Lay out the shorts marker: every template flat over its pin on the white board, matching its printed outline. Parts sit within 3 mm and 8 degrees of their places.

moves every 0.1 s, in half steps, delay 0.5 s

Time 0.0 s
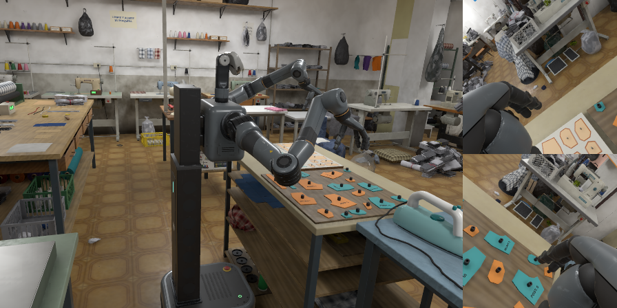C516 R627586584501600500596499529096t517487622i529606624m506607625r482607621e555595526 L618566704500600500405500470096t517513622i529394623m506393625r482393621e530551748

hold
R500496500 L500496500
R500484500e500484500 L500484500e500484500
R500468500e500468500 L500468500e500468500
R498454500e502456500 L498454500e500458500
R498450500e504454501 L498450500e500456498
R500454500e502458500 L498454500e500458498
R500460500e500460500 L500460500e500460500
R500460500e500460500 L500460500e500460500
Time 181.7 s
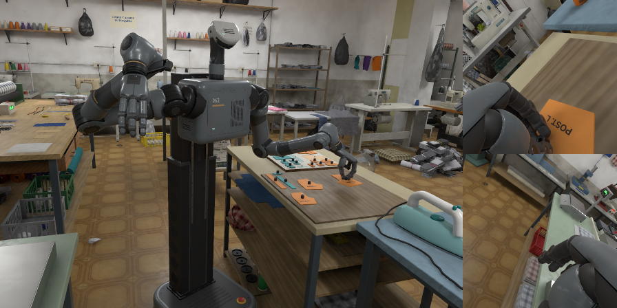C516 R447549471500600499513499401096t517487622i529606623m506607625r482607621e385558537 L642629617500600500400500501003t517464623i524443624m506445624r487459557e549610670

hold
B500500499
B499500492
B497500478
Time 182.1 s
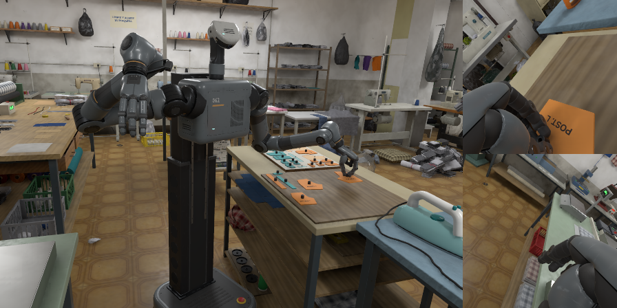C516 R447549471500600499513499401096t517487622i529606623m506607625r482607621e385558537 L646629624500600500401500514003t517464623i524443624m506445624r486458556e549608674

L498500498 B495500461
R494500501 L497498496 B493500446
B492501436
R496500501 B491501430
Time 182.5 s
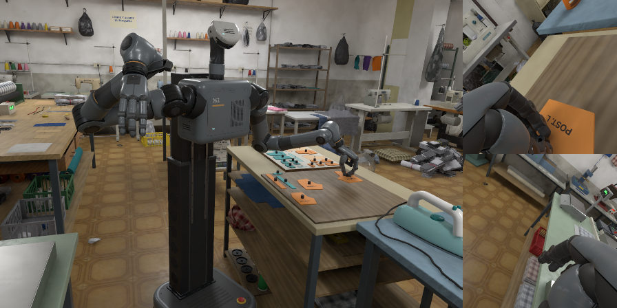C516 R446549471500600499512499401096t517487622i529606623m506607625r482607621e385558537 L646629624500600500401500514003t517464623i524443624m506445624r486458556e549608674

B490501429
L502500500 B490501430
B491501434
B493501442
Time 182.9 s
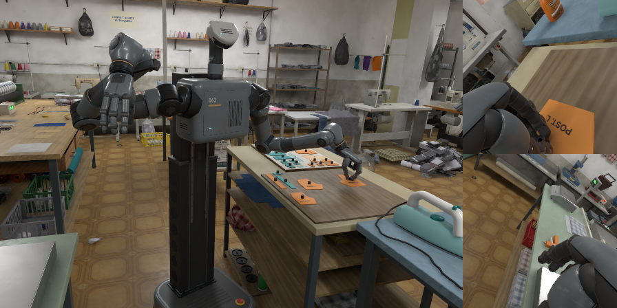C516 R428549478500600500500500400096t517487622i529606623m506607625r482607621e373558554 L644629605500600500403500526003t517464623i524443624m506445624r486458556e556608666

B494500454
B496500469
L502502502 B498500484
R504500499 L503500504 B497500496
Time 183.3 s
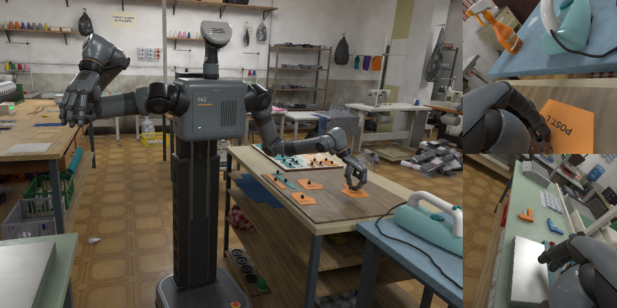C516 R397549496500600499479499402096t517487622i529606623m506607625r482607621e361558582 L636629575500600500411500546003t517464623i524443624m506445624r486458556e563608652

R504500497 B491500502
L500500500498500500500t499492498r500499500 B482500503
L498498504 B472500504
B463500505
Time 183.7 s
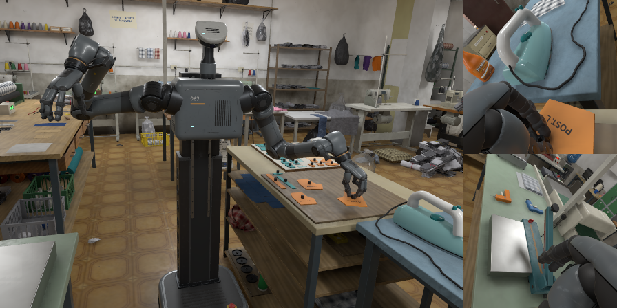C516 R381549509500600499467499406096t517487622i529606623m506607625r482607621e357558596 L628629557500600501418500557003t517464623i524443624m506445624r486458556e565608645

B455500506
B448500506
B443500506
B438500507
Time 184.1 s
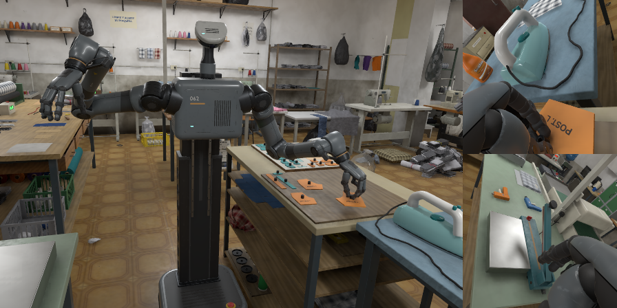C516 R381549513500600500467500406096t517487622i529606623m506607625r482607621e355558602 L627629562500600500418500557003t517464623i524443624m506445624r486457556e562608653

B434499507
B431499507
B430500505
B430500504
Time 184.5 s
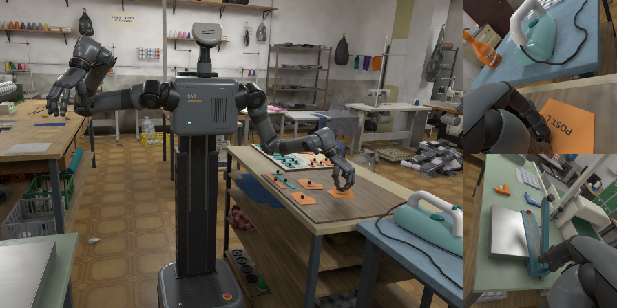C516 R377549532500600500468500405096t517487622i529606623m506607625r482607621e349558621 L623629584500600500417500555003t516464623i524443624m506445624r486457556e556608675

B432500506
B435499507
B438500506
B443500505
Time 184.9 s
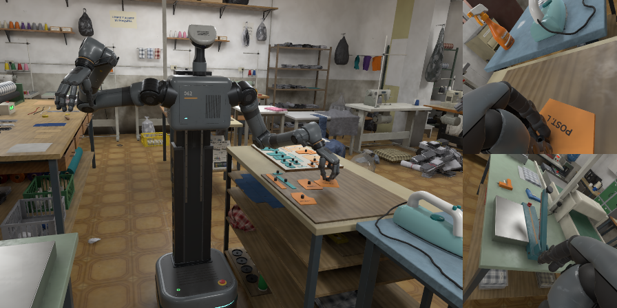C516 R371549558500600499470499404096t517487622i529606623m506607625r482607621e341558647 L615629615500600500416500554003t516464623i524443624m506445624r486457556e547608705

B449500504
L500500498 B457500505
B464500504
B473500503
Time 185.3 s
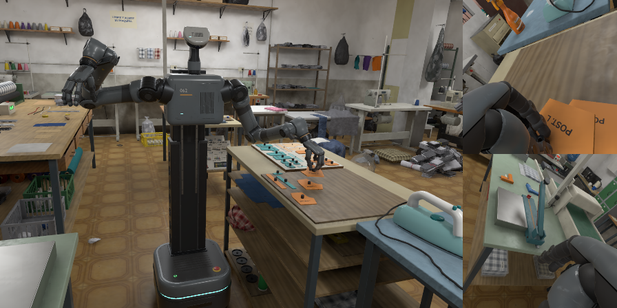C516 R364549584500600499472499404096t517487622i529606623m506607625r482607621e333558672 L607629646500600500415501552003t516464623i524443624m506445624r486457556e538608733

B482500502
B491500501
hold
hold
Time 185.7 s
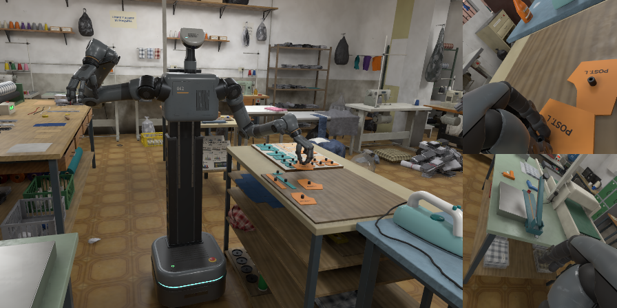C516 R358549603500600499473499404096t517487622i529606623m506607625r482607621e327558689 L601629667500600499414501551003t516464623i524443624m506445624r486457556e531608753

hold
hold
hold
hold
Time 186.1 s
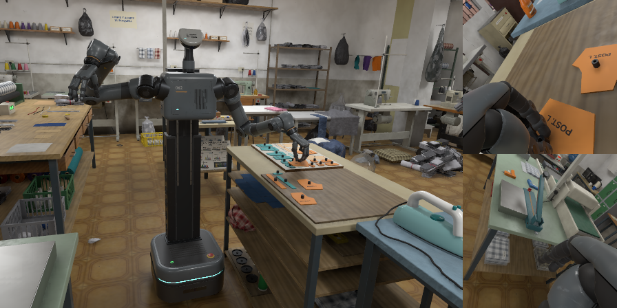C516 R357549609500600499474499403096t517487622i529606623m506607625r482607621e326558693 L599629675500600499414501550003t516464623i524443624m506445624r486457556e529608758

hold
hold
hold
L503498508500504500500
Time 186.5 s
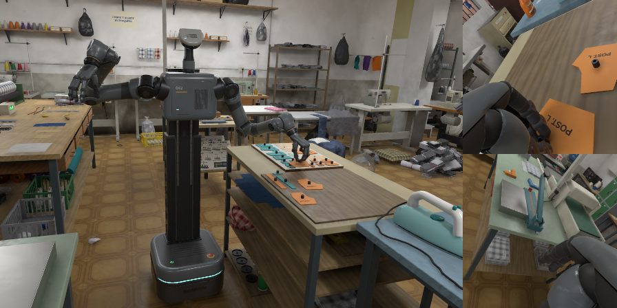C516 R357549608500600499474499404096t517487622i529606623m506607625r482607621e326558693 L599629674500600500414500551003t516464623i524443624m506445624r486457556e529608758

L510498517500510500500
L518498533500520500500
L528500550500526500500
L537500569500528500500
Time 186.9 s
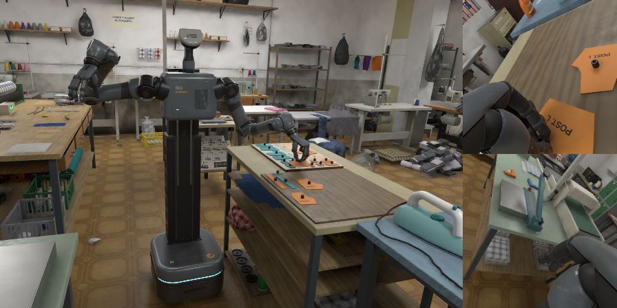C516 R357549608500600499474499404096t517487622i529606623m506607625r482607621e325558693 L599629674500600500414500551003t516464623i524443624m506445624r486457556e529608758

L546500583498528500500
L549498589498528500500
L549500589500528500500
L549500587500530500500
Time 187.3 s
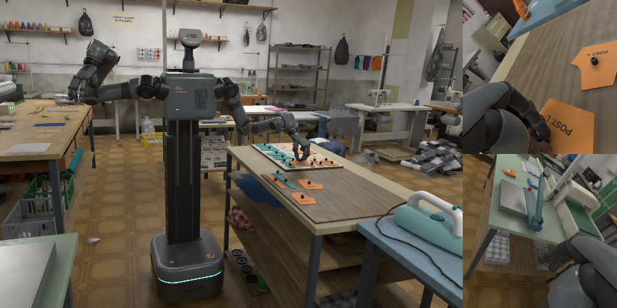C516 R357549608500600499474499404096t517487622i529606623m506607625r482607621e325558693 L602629679500600500420500560003t516464623i524443624m506445624r486457556e530605764

L549500587500530500500
L549500589500528500500
L549500589500528500500
L547500589500530500500
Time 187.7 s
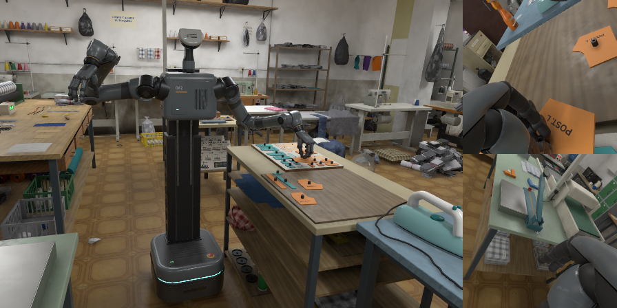C516 R357549609500600499474499404096t517487622i529606623m506607625r482607621e326558693 L612629697500600500434500575003t516464623i524443624m506445624r486457556e531597775

L547500587500530500500
L544500580500528500500
L541502572502528500500
L531514554502530498500
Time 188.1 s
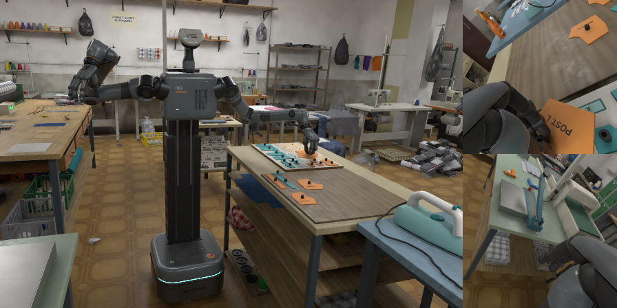C516 R357549609500600499474499404096t517487622i529606623m506607625r482607621e326558693 L622629716500600500452500588003t516464623i524443624m506445624r486457556e535589780

L523524539500528498500
L513528524500520500500
L506522513500512500500
hold
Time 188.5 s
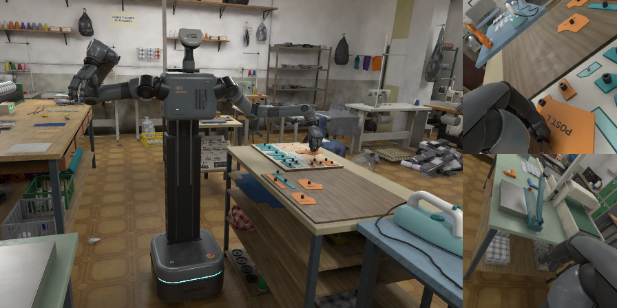C516 R357549609500600499474499404096t517487622i529606623m506607625r482607621e326558693 L632629734500600499472500596003t516464623i524443624m506445624r486457556e544583778

hold
L498500500
hold
hold
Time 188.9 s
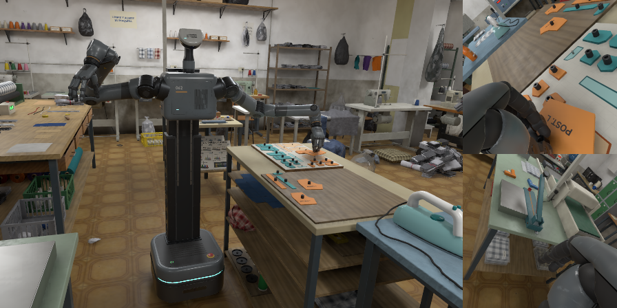C516 R357549609500600499474499404096t517487622i529606623m506607625r482607621e325558693 L637634742500600499489501599003t516464623i524443624m506445624r486457556e550581773

L502500500500502500500
L502500500500510500500
L500500500500522500500t500492497i500504499m500505497
L502500500500532500500
